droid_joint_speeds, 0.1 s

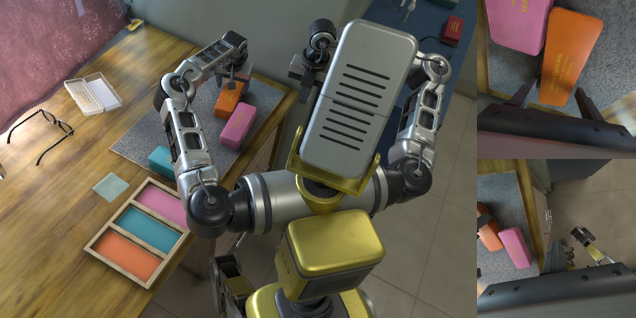R joints 109 36 -87 104 -71 100 -73, 399 -120 172, 0 -1 -100, -58 -81 0, 0. L joints 100 8 -106 58 -79 69 19, 601 25 51, 23 -12 -97, 49 87 0, 76. Torso joints 235. Base. Camera -368 340 961, 58 -22 -78, -24 -97 10

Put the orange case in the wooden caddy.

[-0.01, 0.00, 0.00, -0.02, 0.00, 0.00, -0.01, 1.00, -0.07, -0.03, -0.02, -0.05, -0.02, -0.04, -0.02, 0.67, 0.000, 0.000, 0.000, 0.00]
